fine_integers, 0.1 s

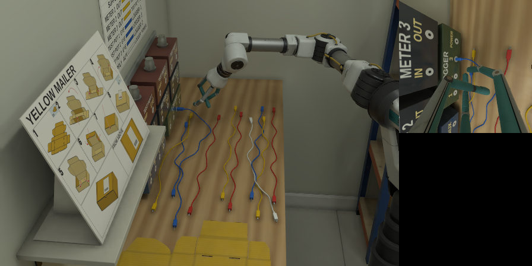R 497 -724 109, 42 -46 -78, -42 66 -62, 36, tips 0 53 154, 9 5 199, -9 5 199. Base. Camera 891 945 1038, -20 -82 -53, -97 26 -3
49701,-72359,10908,-8143,26001,-8599,3640,0,5303,15442,928,508,19899,-883,507,19943,0,0,0

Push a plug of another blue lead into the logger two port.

50639,-69816,10030,-5179,27079,-8914,3644,0,5335,15467,939,504,19894,-899,527,19949,1,8,-1
